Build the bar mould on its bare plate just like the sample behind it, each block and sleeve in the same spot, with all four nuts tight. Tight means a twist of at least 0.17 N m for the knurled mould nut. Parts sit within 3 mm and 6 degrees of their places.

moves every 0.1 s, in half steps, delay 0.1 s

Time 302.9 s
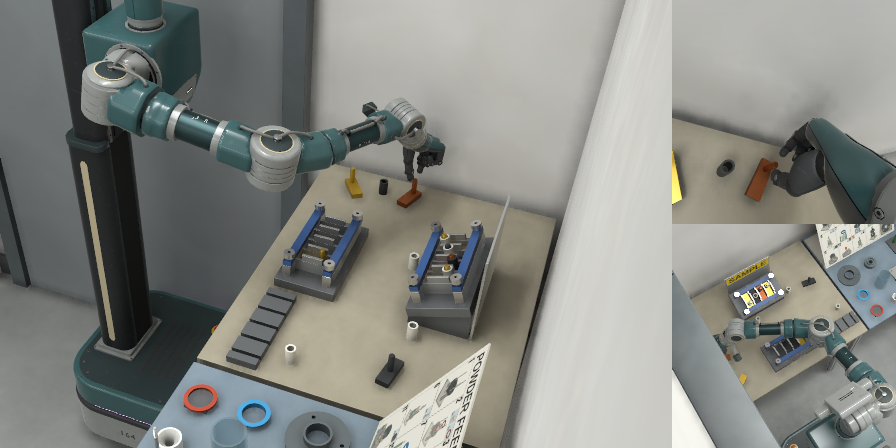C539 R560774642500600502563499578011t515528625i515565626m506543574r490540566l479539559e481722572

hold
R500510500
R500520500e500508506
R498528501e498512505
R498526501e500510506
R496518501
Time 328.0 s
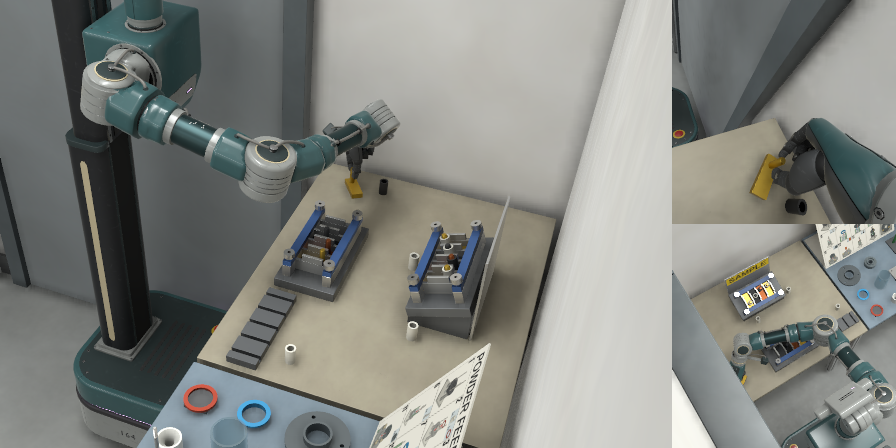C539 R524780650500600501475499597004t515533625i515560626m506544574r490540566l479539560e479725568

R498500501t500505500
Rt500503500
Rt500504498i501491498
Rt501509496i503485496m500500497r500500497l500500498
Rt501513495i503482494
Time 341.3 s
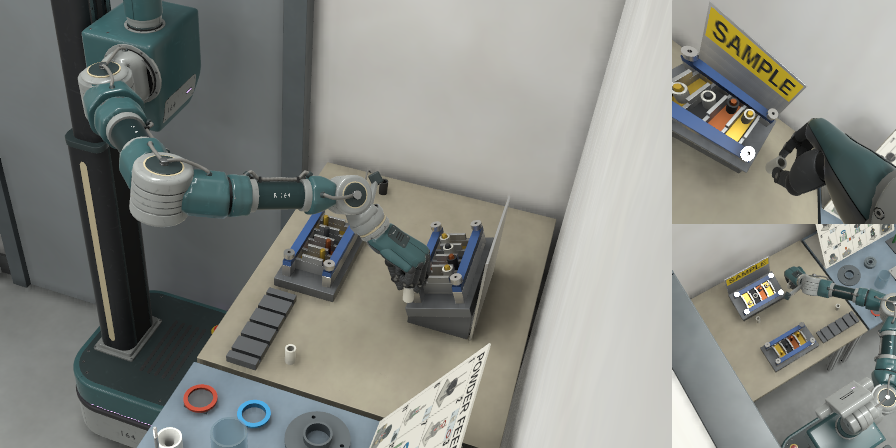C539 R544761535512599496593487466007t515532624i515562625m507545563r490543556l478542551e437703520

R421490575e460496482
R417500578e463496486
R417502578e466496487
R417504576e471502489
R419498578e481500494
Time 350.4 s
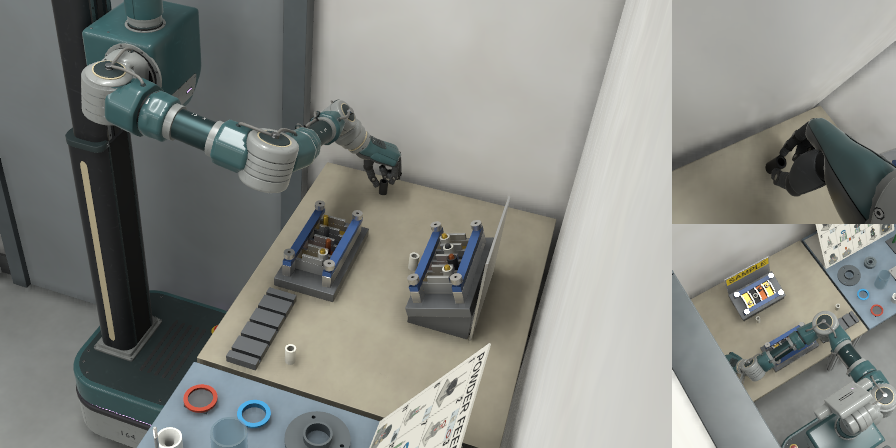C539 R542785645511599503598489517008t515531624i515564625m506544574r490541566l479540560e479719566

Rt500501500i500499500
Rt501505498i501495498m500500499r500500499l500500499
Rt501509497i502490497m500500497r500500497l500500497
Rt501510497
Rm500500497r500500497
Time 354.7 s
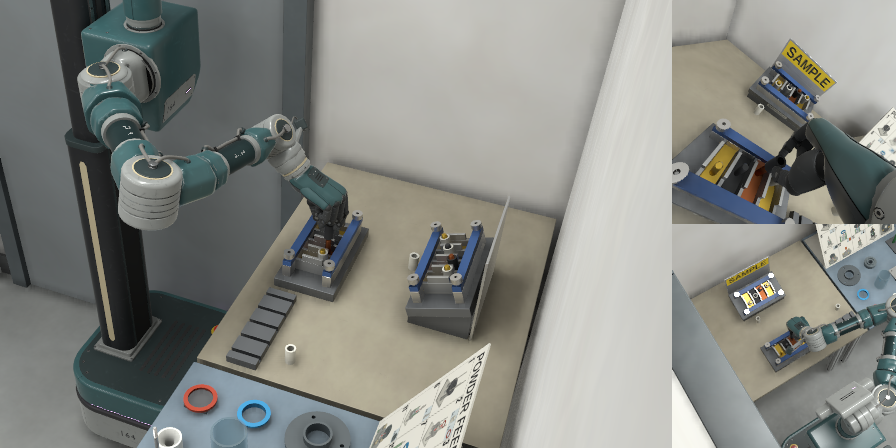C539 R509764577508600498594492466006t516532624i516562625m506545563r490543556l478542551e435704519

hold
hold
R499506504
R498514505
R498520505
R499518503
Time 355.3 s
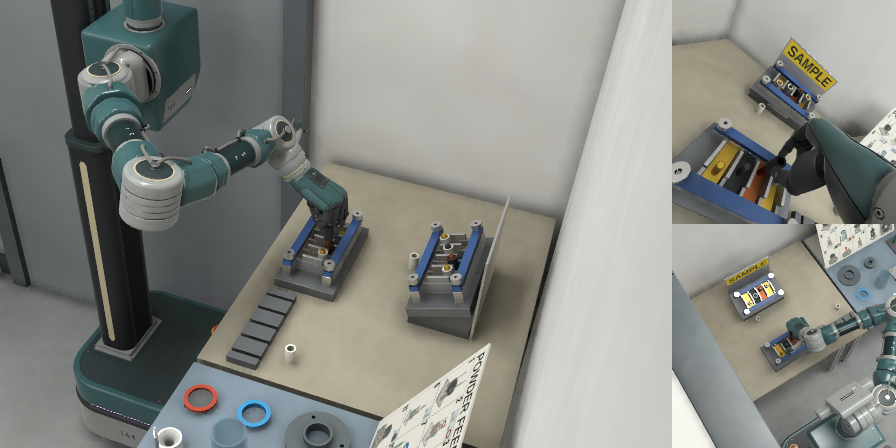C539 R509766577508600498594492466006t516532624i516562625m506545563r490543556l478542551e436705519

R499510503
hold
hold
hold
hold
R498512501
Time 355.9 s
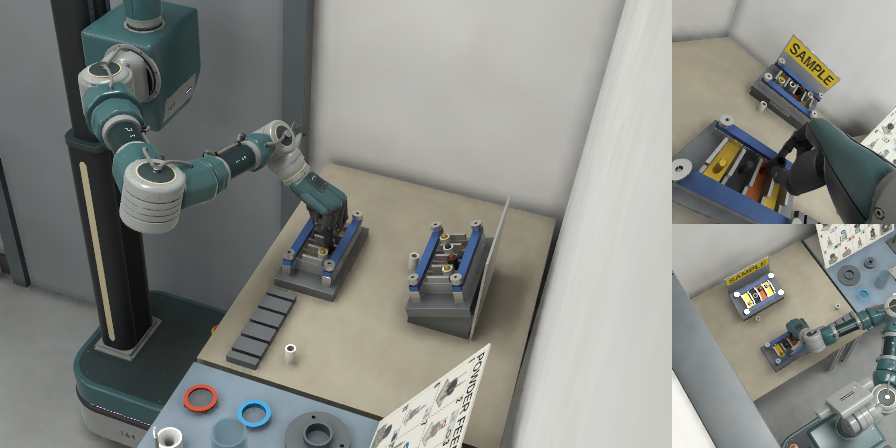C539 R509767577508600498594492466006t516532624i516562625m506545563r490543556l478542551e436706519

R498524501
R498532501
R499530503
R499524503t500509498
R499514503
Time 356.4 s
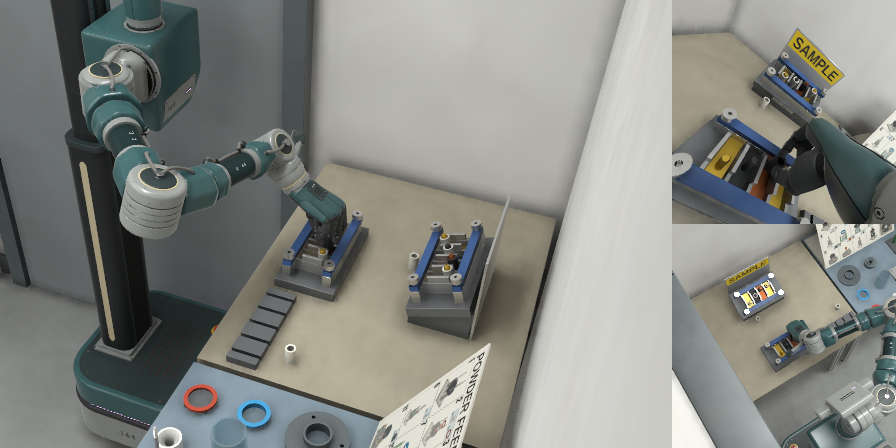C539 R509773577507600498594492466006t517532624i516562625m506545563r490543556l478542551e436710519

R499506503
hold
hold
hold
Rt500504499i500495499
Rt501500500i500499500
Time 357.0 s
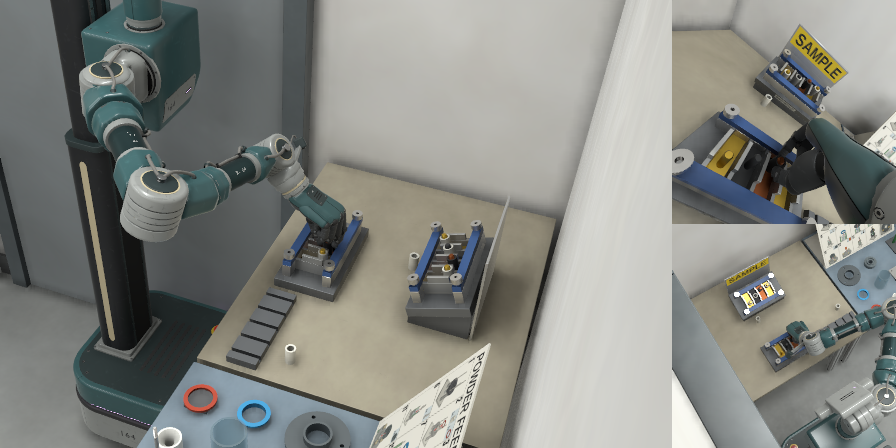C539 R509775577508600498594492466007t516532624i516563625m506545563r490543556l478542551e436710519

Rt500499500i500501500
Rt500498500i500502500
Rt499498500i500503500
Rt500497500i500503500
Rt500497500i500505500
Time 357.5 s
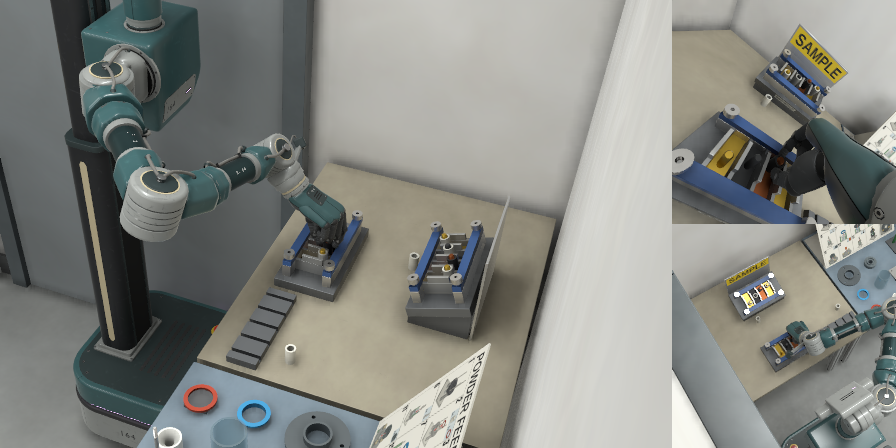C539 R509775577508600498594492466010t516529624i516564625m506545563r490543556l478542551e436710519

Rt500497500i500506500
Ri500506500
Rt500498500i500501500m500499503r500499502l500499502
Rt499499500m500499506
Rt499499500i499498500r500498506l500498505
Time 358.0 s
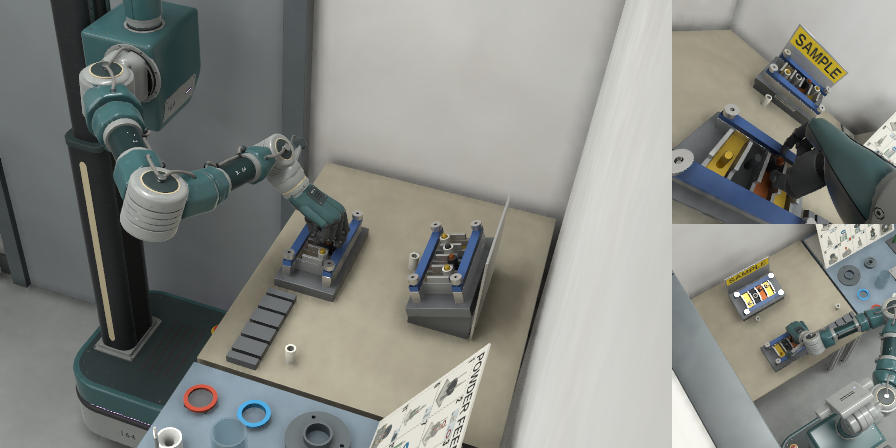C539 R509775577508600498594492466016t516526624i516570625m506544566r490542558l478541553e436710519

Rt499499500m500500506r500499504l500499503
Rm500500505
Rm500499504r500500502l501500502
Rm500500502r500500502
R498488501t500499500i500501500m500500502r500500502e494490496
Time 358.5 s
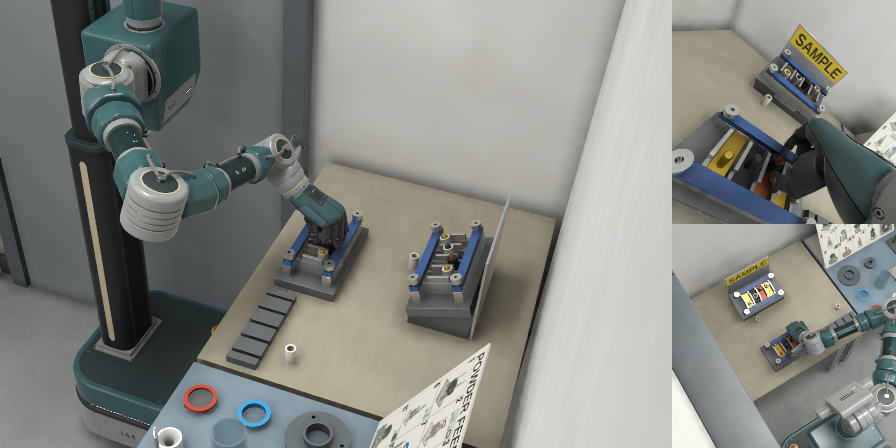C539 R509775577508600498594492466016t515525624i515569625m507543573r490541563l479539557e436710519

R496468495r500500502l500500502e490478495
R492454473500500500500r500500502e464470483
R485454440501500502500e430472472
R478464408501500504500r500499501
R473480389501500504500
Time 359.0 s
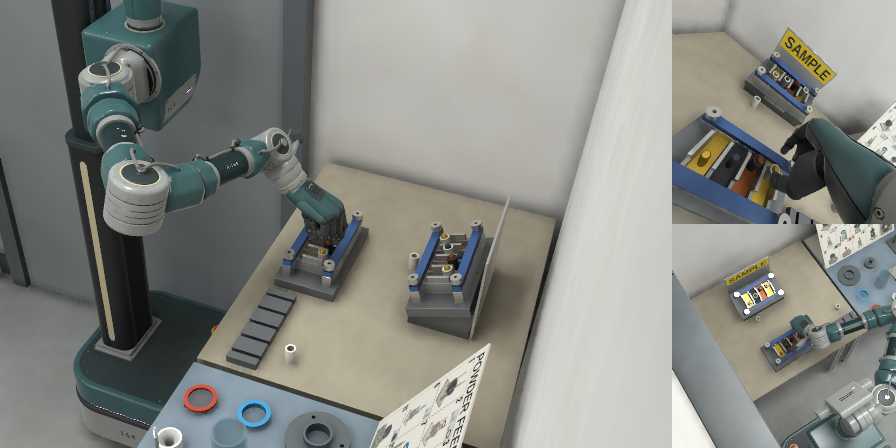C539 R507766566506600498594493466017t515524624i515570625m507544574r490541565l478539559e424704515

R470494381501500504500
R470498379501500504500
R470498381501500504500
R470498381
R470500381501500504500
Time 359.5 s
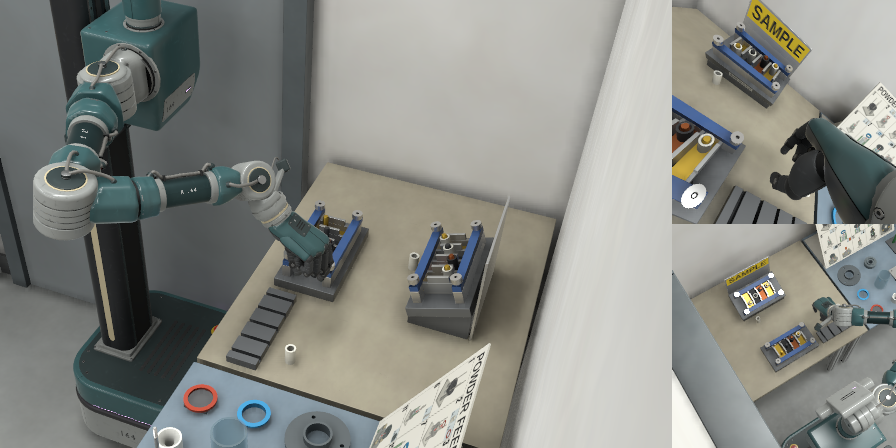C539 R499765536504600500594496466017t515524624i515570625m507544574r490540566l478539559e399705512

R471504383
R476520396499500504500
R479546416
R485562446
R493562475
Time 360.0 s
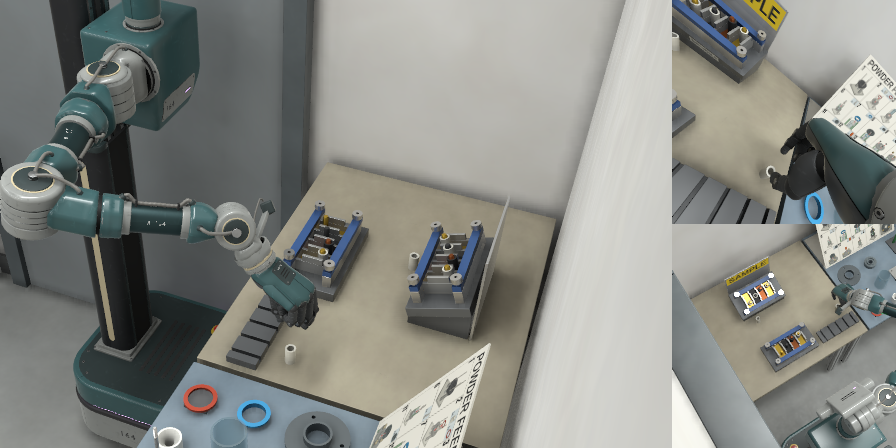C539 R494773512501600500594499466017t515524624i515570625m507544574r490540566l478539559e390706513

R498544494
R499522503
hold
R499498503500500500500
R499498503
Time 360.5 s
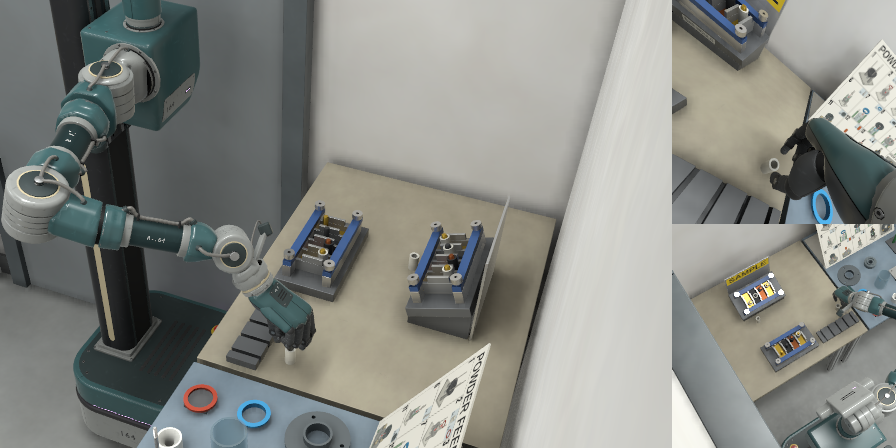C539 R493779511501600500594499466017t515524624i515570625m507544574r490540566l478539559e391707513

hold
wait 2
R499506504
R500516506e508498497
R498526507e510500499
R499524504e508502499
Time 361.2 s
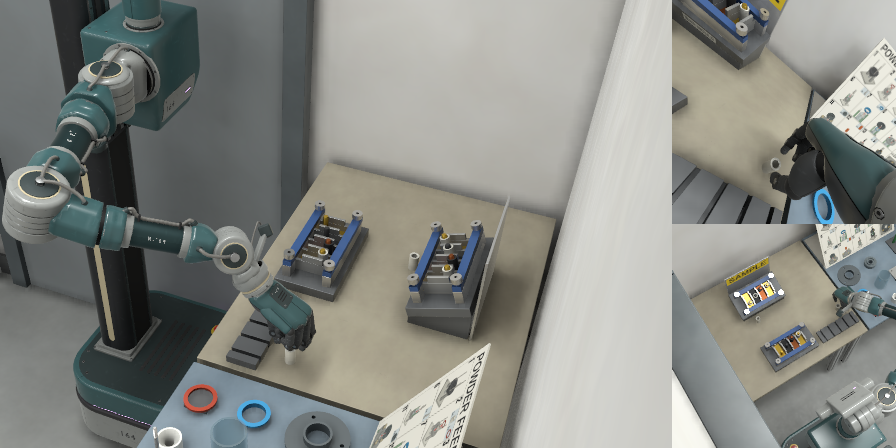C539 R494781511501600500594499466017t515524624i515570625m507544574r490540566l478539559e392707512

R499516503e504502499
hold
R499498503
hold
hold
hold
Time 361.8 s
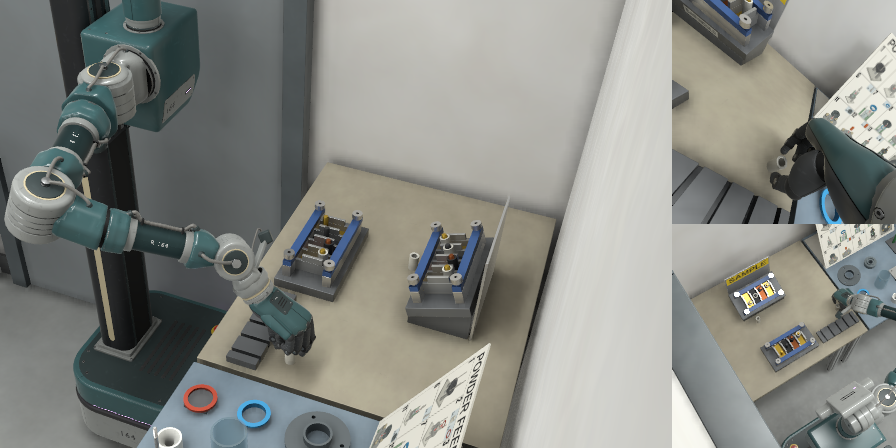C539 R493784511501600500594499466017t515524624i515570625m507544574r490540566l478539559e393707512

Rt500505500i500496500
hold
R498498501t500505500i500496500
Rt500504500i500496500
Rt500504500i500496500
Rt500504500i500496500
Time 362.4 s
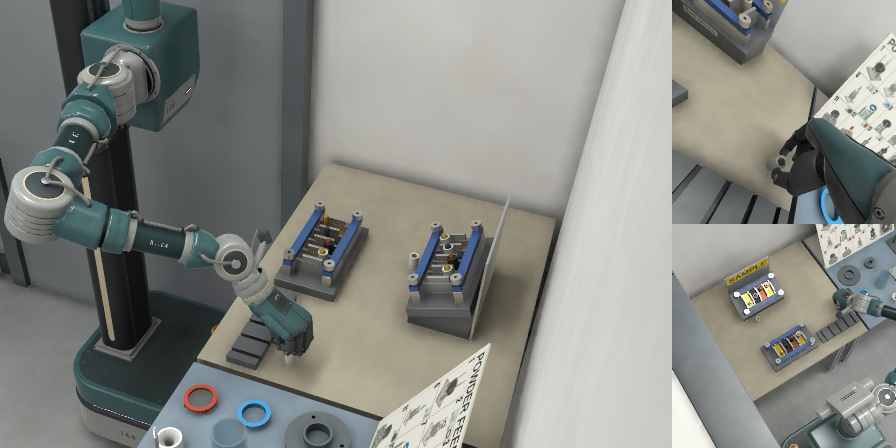C539 R493784511501600500594499466007t515531625i515564625m507544574r490540566l478539559e393707512

Rt500502500i499500500
Rt500504499i500496499m500500499
Rt500508497i501492497m500500497r500501498l501500498
Rt501509497i502490497r500500497
Rt501510497i502490497m500500497l501501497
Rm500500497r500500497
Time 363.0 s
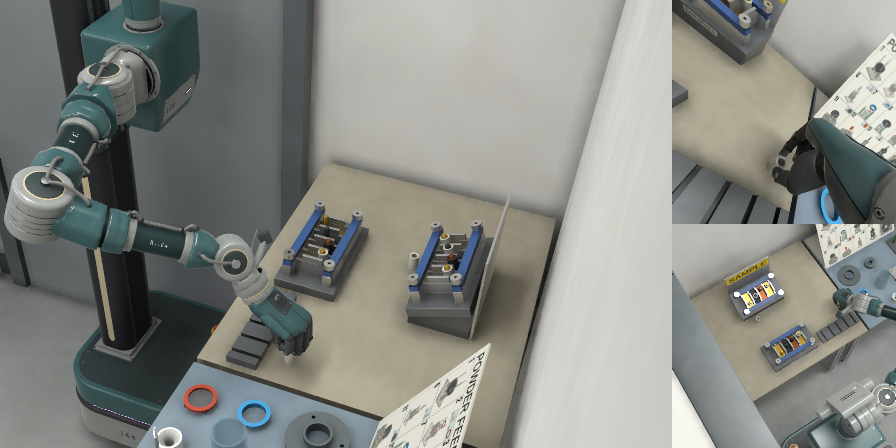C539 R493784511501600500594499466006t515532624i516563625m507544572r490540564l479539557e393707512

Ri501491498m500500497r500500497l500500498
Rm500500497l500500498
Rm500500497r500500497l500500498
R499496503
R499476503m500500497r500501497l500501498
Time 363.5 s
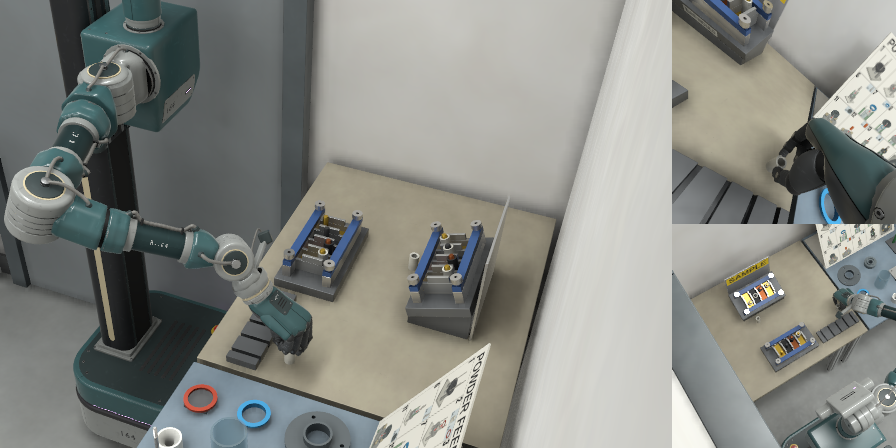C539 R493784511501600500594499466006t515532624i516563625m507544567r490540560l479540554e392707512

R499452503
R499430504m500500497l500501498
R500420506m500501498r500501499
R502416518
R506418536
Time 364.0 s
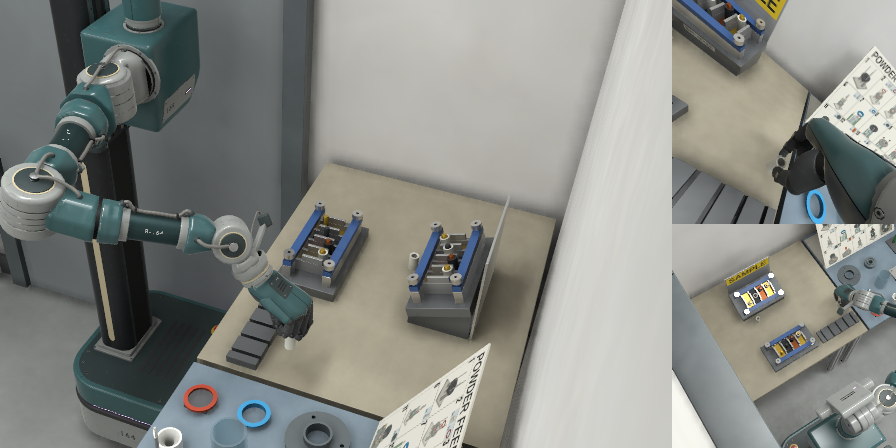C539 R493770512501600500594499466006t515533624i516563625m507544563r490541557l478541552e389705513

R513438566r499501499
R518462591
R522484609e548484498
R522494615e558486496
R523498619e570488499
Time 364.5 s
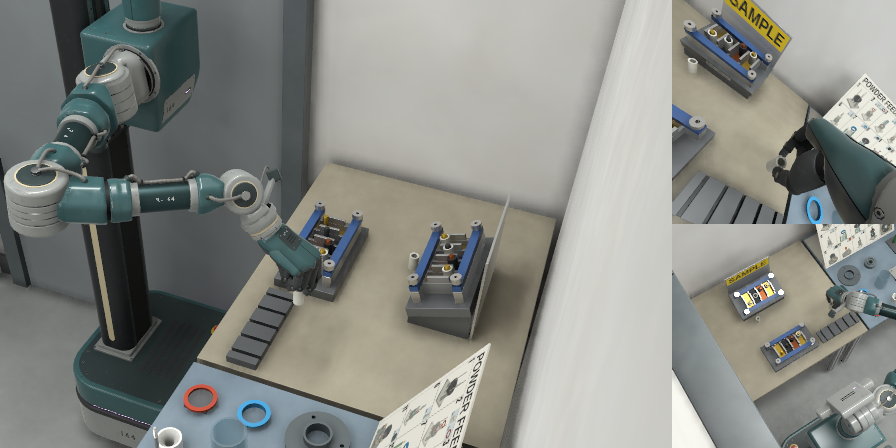C539 R497759531501600500594499466006t515533624i516563625m507545563r490542556l478542551e398702512

R521500620
R523500617
R523500617
R523498619e600490518
R521500620e607490528
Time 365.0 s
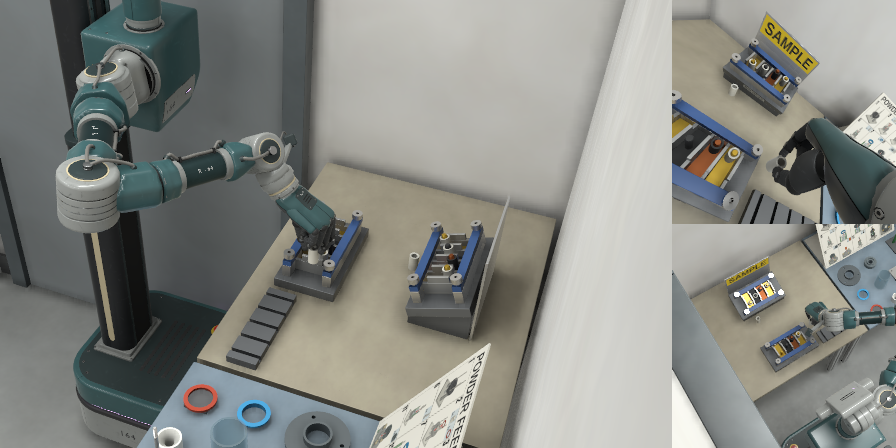C539 R504759563500600500594500466006t515533624i516563625m507545563r490542556l478542551e420701514

R522502615e608490536
R520506610503500501500e601498540
R516514588e582506539
R509522562e558512530
R503518533
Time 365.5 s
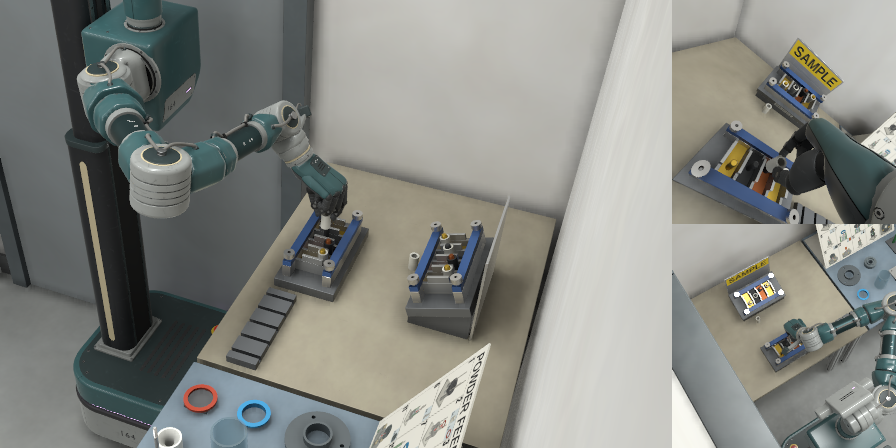C539 R509762585500600501594501466006t515533624i516563625m507545563r490542556l478542551e444700523

hold
R499500503499500498500
hold
hold
hold
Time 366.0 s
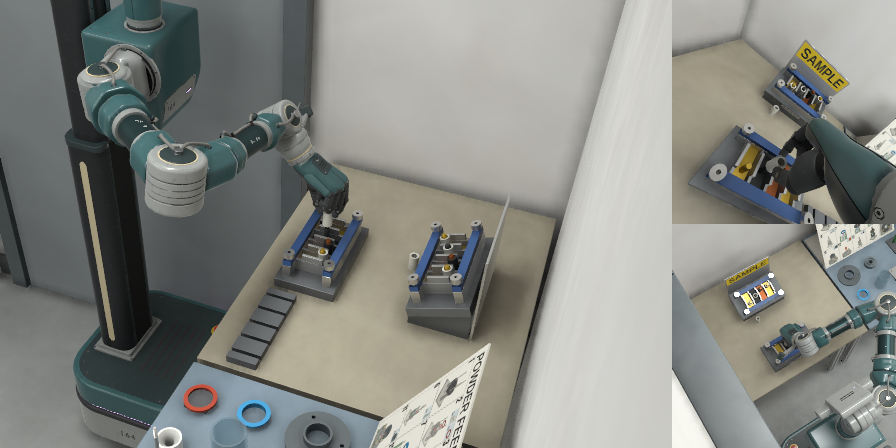C539 R509763588500600501594500466006t515533624i516563625m507545563r490542556l478542551e445701524

R498504501497500499500
R498508501
R498512501497500499500
R499512503497500499500
R499512503
R499512503
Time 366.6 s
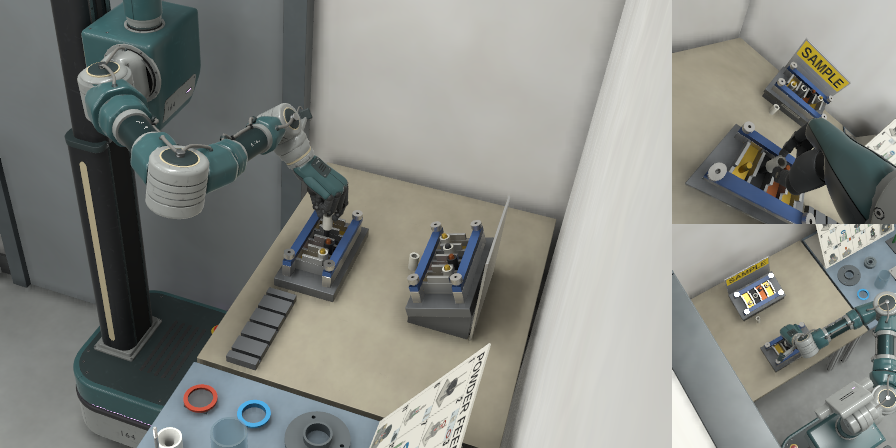C539 R509766587501600499594499466006t515533624i516563625m507545563r490542556l478542551e446703524

hold
hold
hold
Rt502509497r500501499
hold
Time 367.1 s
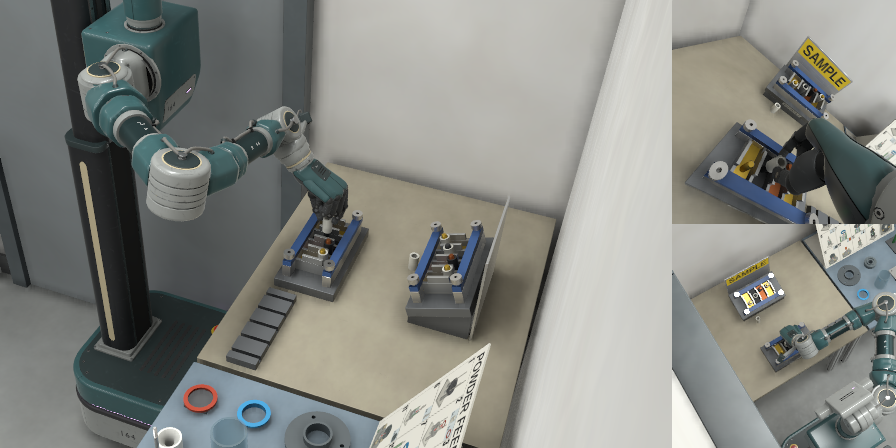C539 R509767587501600499594499466006t515533624i516563625m507545563r490542556l478542551e446703524

hold
R499512503
R499526503
R499534503
R499532503502500499500
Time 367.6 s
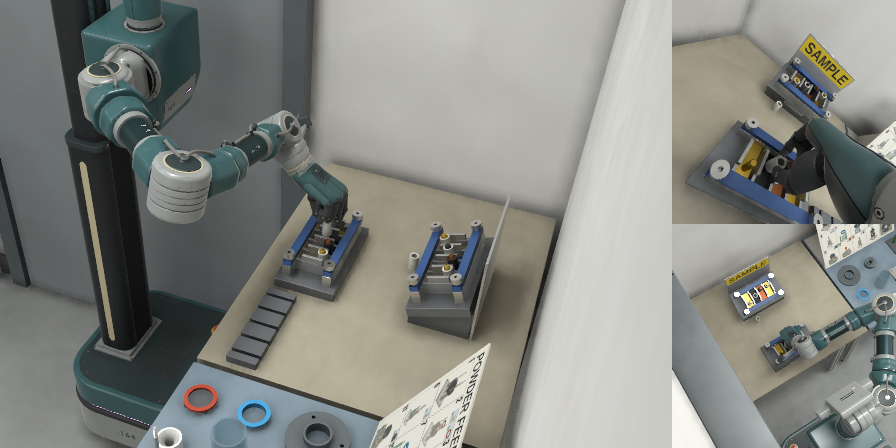C539 R509772587501600499594499466006t516533624i516563625m507545563r490543556l478542551e446706525

R499524503
R498516501
R499506503500500500500
R499502503
hold
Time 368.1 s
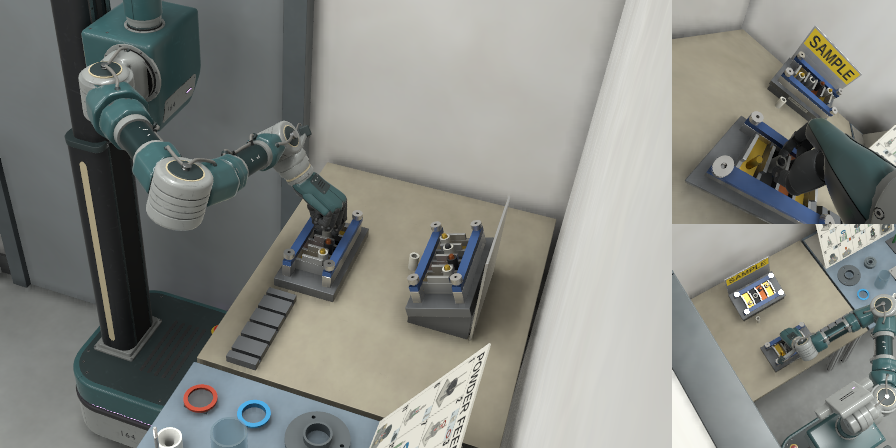C539 R509775587501600500594499466006t516533624i516563625m507545563r490543556l478542551e446708525

hold
Rt500504499i500495499
Rt500501500i500499500
Rt500499500i500501500
Rt500498500i500501500
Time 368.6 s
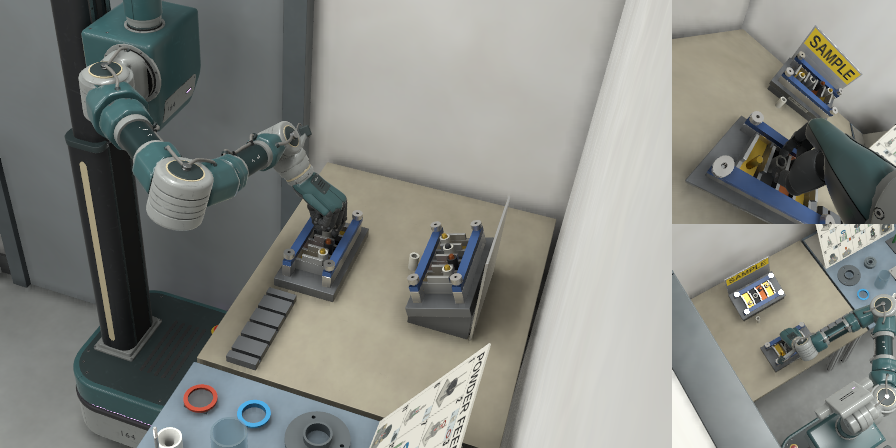C539 R509775587501600500594499466008t516531624i515564626m507545563r490543556l478542551e446708524

Rt500498500i500502500
Rt500497500i500503500
Rt500497500i500504500
Rt500497500m500500501r500500501
Rt500497500m500499505r500499502l500499504
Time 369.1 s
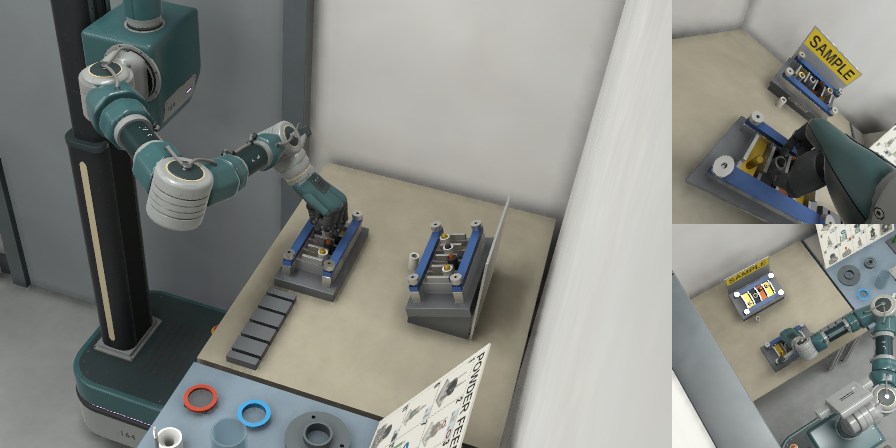C539 R509775587501600500594499466014t516528624i515568626m507545563r490543556l478542551e446708524

Rm500500506r500498506l500499503
Rm499500506r500499504l501498506
Rm499500502r500497504l501499504
Rm500500502r500498503l500500503
Rm500500502r500499503l500500502
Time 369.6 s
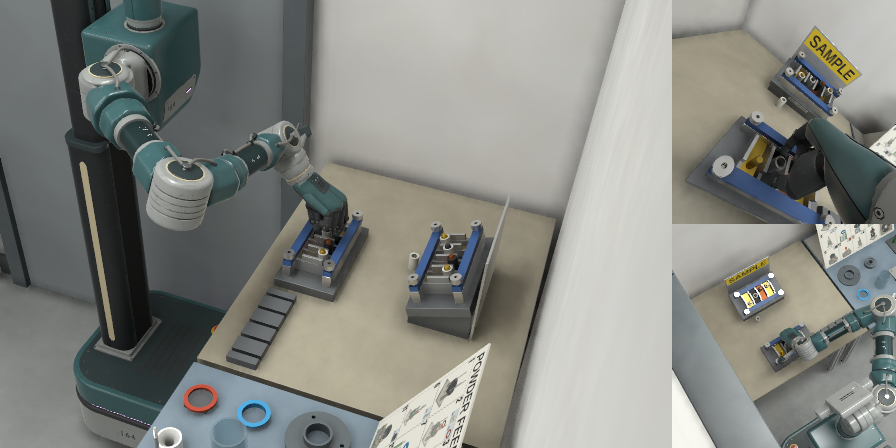C539 R509775587501600500594499466016t515526624i515569626m506544570r490539562l478540558e446708524

Rr500500502
R501496502t500499501m500500502r500500502
R505478502500504500500m500500502r500501502l501500501e505482502
R517458500503514501500t500499500m500500502
R551450495507542502500
R586458486511570500500m500500501
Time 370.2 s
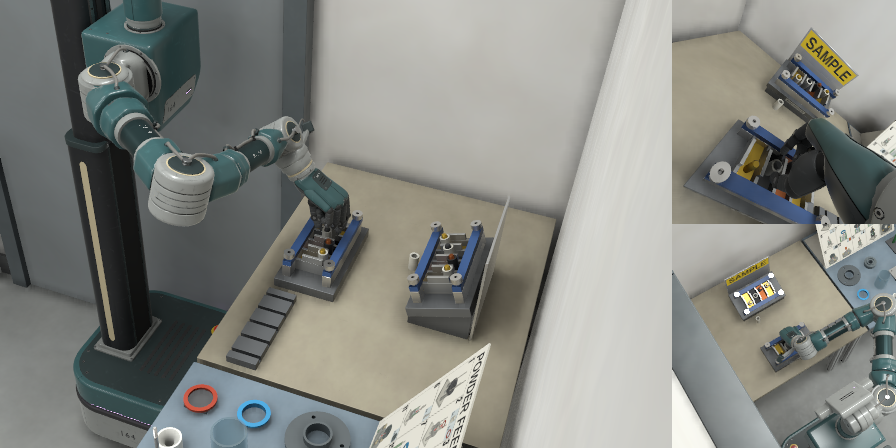C539 R511770587501600501592500460017t515525625i515569626m506544573r490540566l479539560e449705526

R613478483515590499500e584504568
R621492482516600498500e588514581
R623500482517604494500e585518589
R619506483514602491500e580528599
R603526485511588488500e568534597
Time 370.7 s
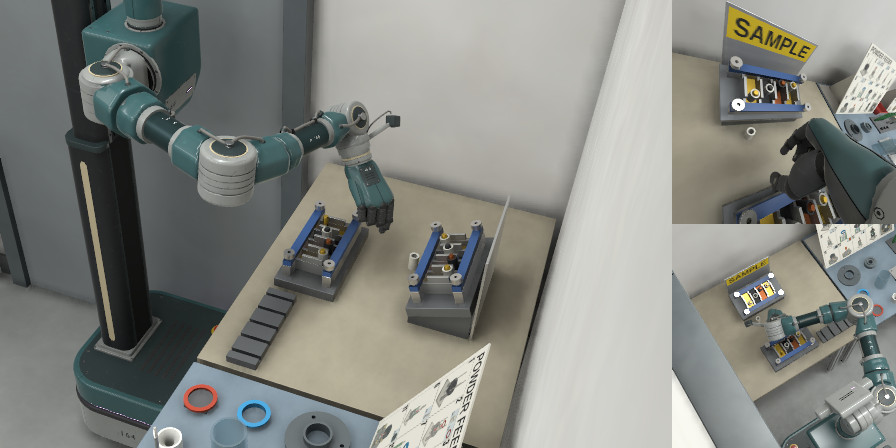C539 R540766582507599513535509407017t515524624i515569626m506544574r490540566l479540560e470708546

R581548490507570491500e554542591
R549562493504544492500e534540564
R522556496501520496500
R504536499
R500514500
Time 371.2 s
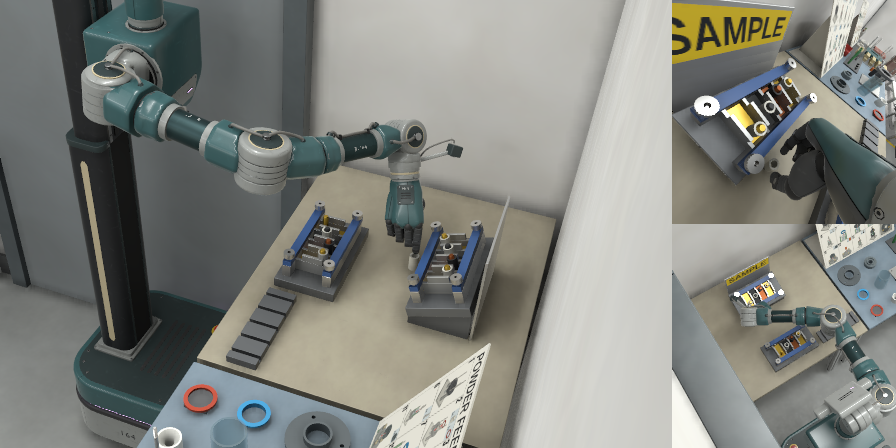C539 R555778580517598512492514401017t515524624i515569626m506544574r490540566l479540560e477716560

R499502503499500498500
hold
hold
R498498501
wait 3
R499508503
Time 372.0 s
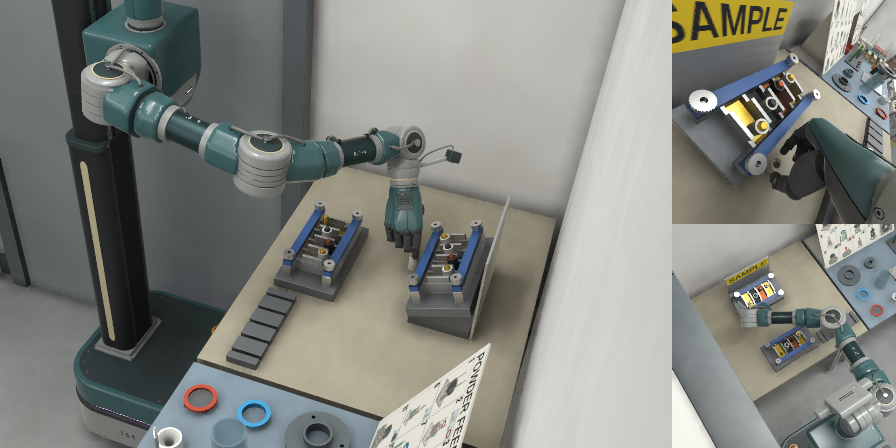C539 R555779580518598512492514401017t515524624i515569626m506544574r490540566l479540560e477716560

R498518501
R498528501
R499526503
R499516503
R499506503
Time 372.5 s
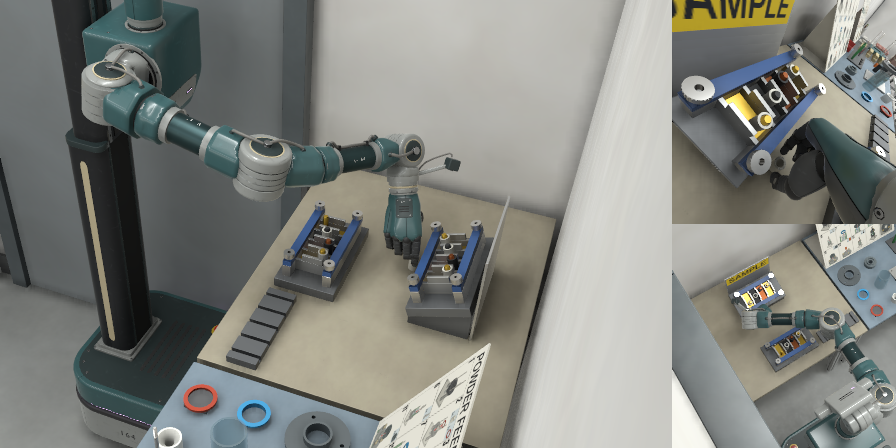C539 R555785580518598512492514401017t515524624i515569626m506544574r490540566l479540560e477719560

hold
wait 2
Rt500505500i500494500
hold
Ri500494500
Rt500504500i501493500
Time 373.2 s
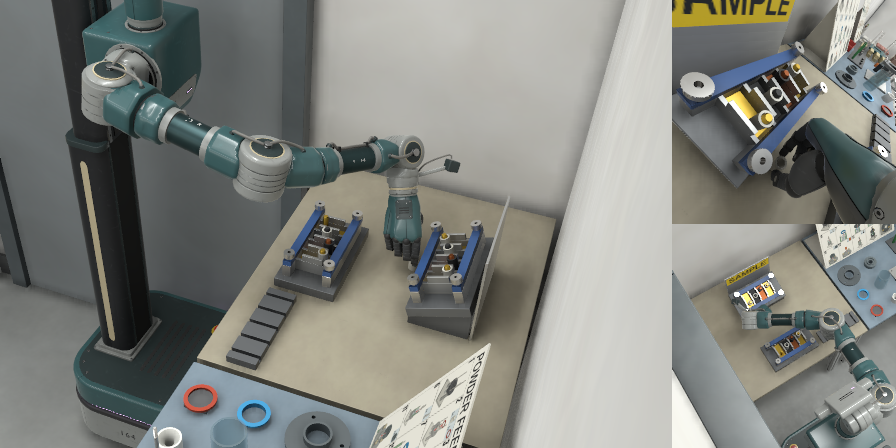C539 R555785580518598512492514401010t515529624i515564626m506544574r490540566l479540560e477719560

Rt500504500i501493500
Rt499500500i500497499
Rt500505499i500494498r500500499l500500499
Rt501510497i501491496m500500497r500500497l500500497
Rt502511497i502490497
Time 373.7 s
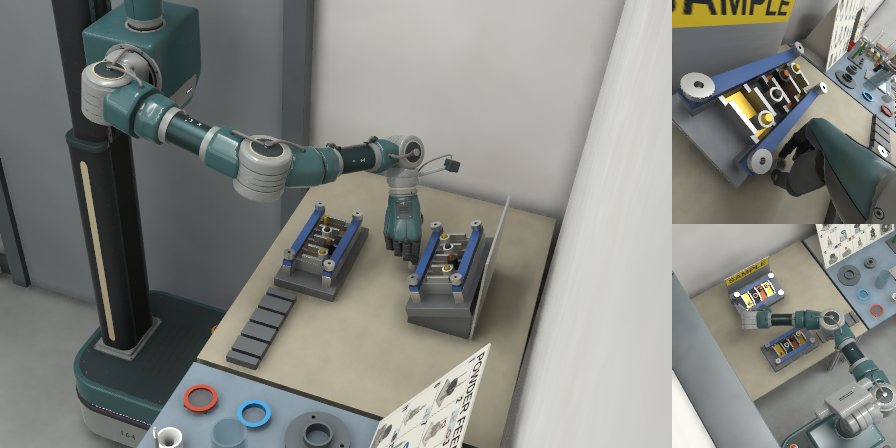C539 R556785580518598512492514401008t515529625i515560626m506544573r490540565l479540559e477719560

Rt501512497i502489497m500500497r500500497
Rm500500497r500500497l501501498
Rm500500497l501501498
Rt501510497m500500497r500500497l501501498
R499496503m500500497r500500497l500500498
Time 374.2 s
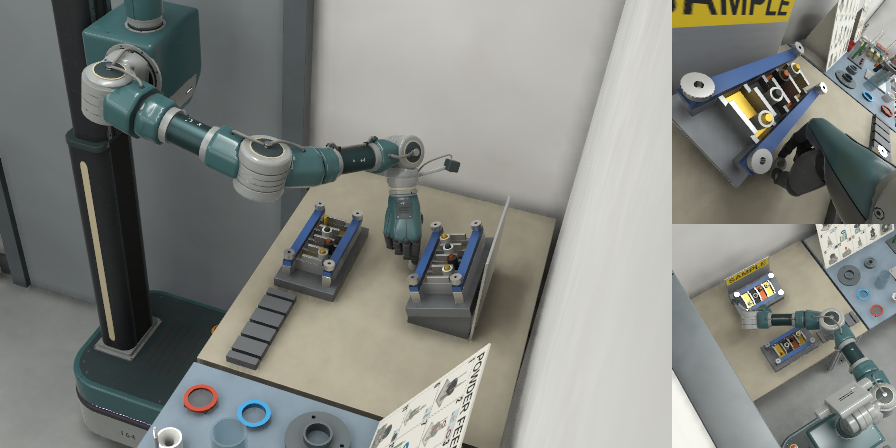C539 R555785580518598512492514401007t515530624i516560626m507544568r490540560l479541555e477719560

R499476503
R499450503m500500497r500501498l500500498
R499428503
R495420504500498500500m500500497r500501498l500501498e501458491
R481418507498488501500e491454476
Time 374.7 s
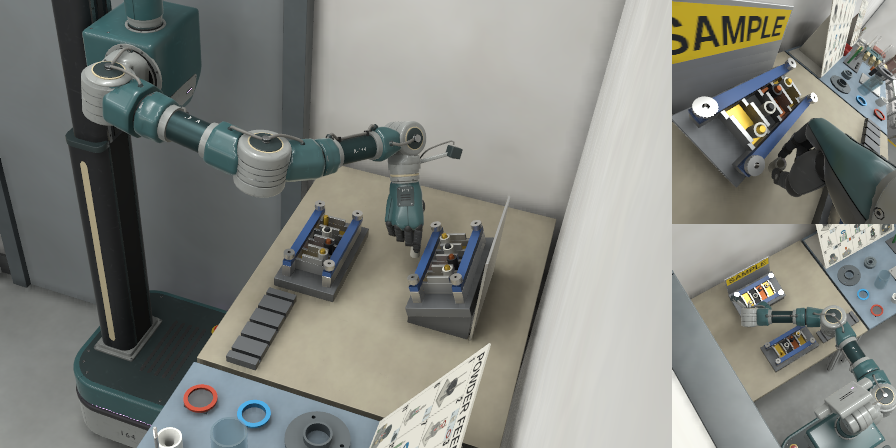C539 R555770580518598512493514401007t515530624i516560626m507544564r490541557l478541552e477713559

R466420512498474501500e478456457
R440442521500452500500m500501499r499502499e464466434
R419464529501434502500
R404488534501424502500
R403492537501420502500
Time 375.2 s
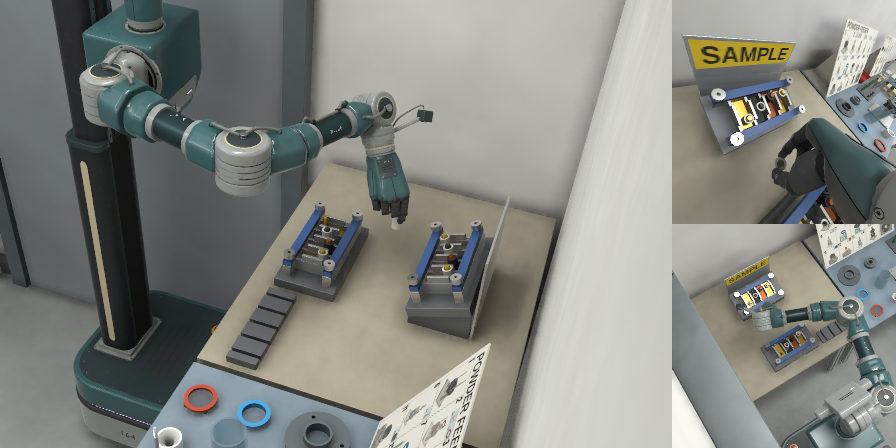C539 R537760586511598519541513410007t515530624i516560626m507545563r490543556l478542551e466705542

R401500537501420502500e433498431
R401500537500420500500e431496438
R403502537500420500500e431498442
R407508537501424502500e433504448
R428516530501440502500e446508462
